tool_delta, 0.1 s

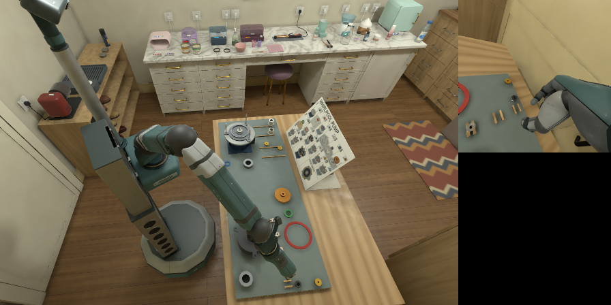R 187 890 186, 9 99 9, 63 2 -78, 20, tips 15 21 124, 16 67 125, 6 43 74. Base. Camera 1921, 0 78 63, 100 0 0

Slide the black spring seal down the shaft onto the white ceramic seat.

R512539538498502502501t500501501i499504501m500501501 B500500500
